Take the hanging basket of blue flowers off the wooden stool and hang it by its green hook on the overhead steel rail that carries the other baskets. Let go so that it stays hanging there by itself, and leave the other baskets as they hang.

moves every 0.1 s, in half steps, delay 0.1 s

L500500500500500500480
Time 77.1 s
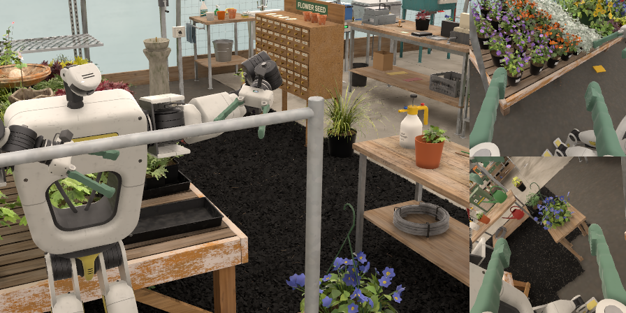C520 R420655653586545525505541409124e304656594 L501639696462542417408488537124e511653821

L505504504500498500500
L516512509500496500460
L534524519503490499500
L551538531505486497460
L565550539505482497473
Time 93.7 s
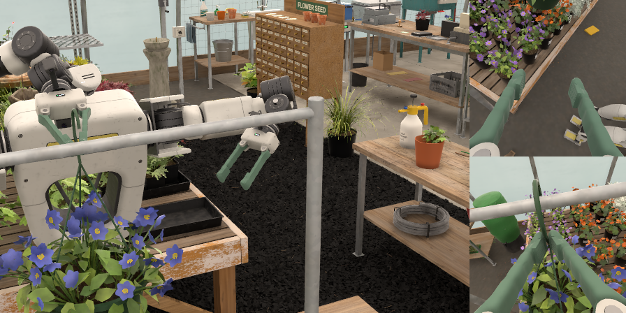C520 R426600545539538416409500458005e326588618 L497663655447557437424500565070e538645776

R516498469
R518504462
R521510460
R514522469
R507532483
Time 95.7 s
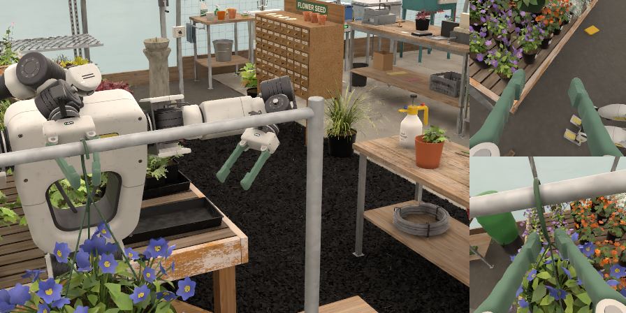C520 R432611532539537416409500458025e332596613 L497663655447557437424500565070e538645776

R487498529500500500536
R474498555e468482507
R463498578500500500514e460478508
R457500589493500496500e456478507
R457502591487502494500e455474515
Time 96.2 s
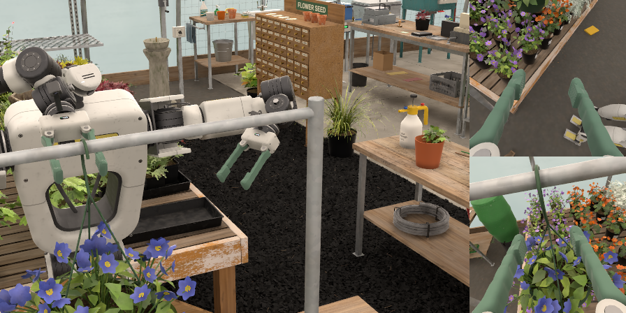C520 R426611546540536416410500457071e325593614 L497663656447557437424500565070e538645776

R458506585485500493500e461460530
R463506577485500493500e467446546
R473506561487500494500e482448549
R483504541492502498500e495458542
R490506520498502499500e500476525
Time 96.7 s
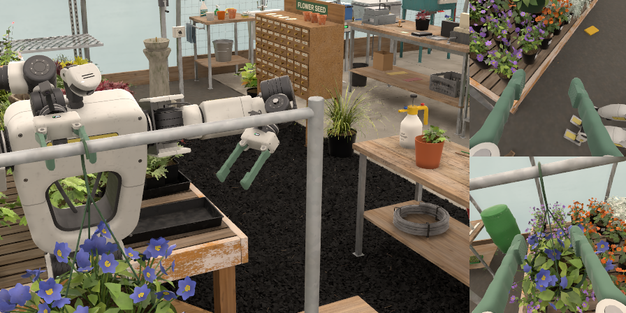C520 R417612566542521412410500457071e315583622 L497663656447557437424500565070e538645776

R496502505e501490511
Re501496504
hold
hold
hold
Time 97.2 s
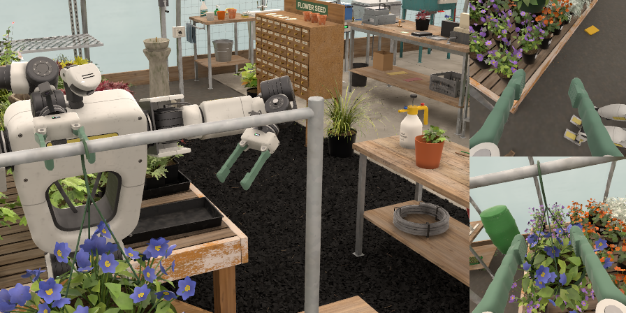C520 R416613567541521411409500458071e315579626 L497663655447557437424500565070e538645776

hold
hold
hold
hold
hold
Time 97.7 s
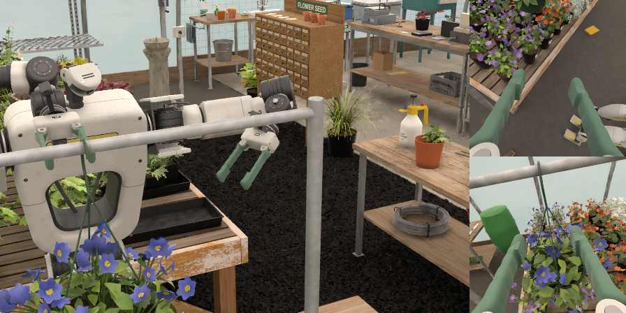C520 R416613567541521411409500458071e315579626 L497663656447557437424500565070e538645776

hold
hold
hold
hold
hold
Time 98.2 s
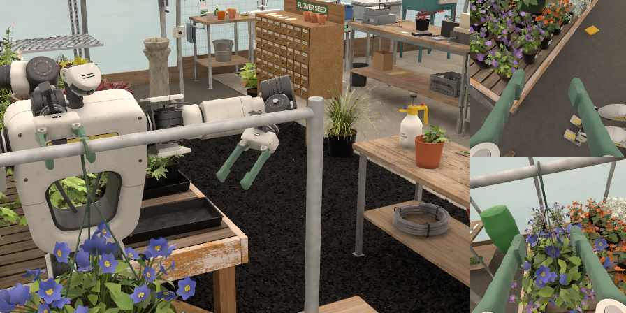C520 R416613567541521411409500458071e315579626 L497663656447557437424500565070e538645776

hold
hold
hold
hold
hold
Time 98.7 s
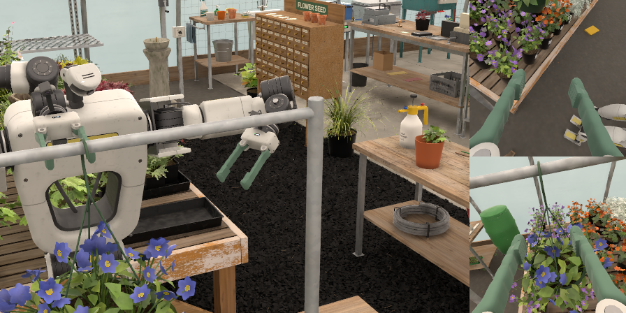C520 R416613567541521411409500458071e315579626 L497663656447557437424500565070e538645776

done
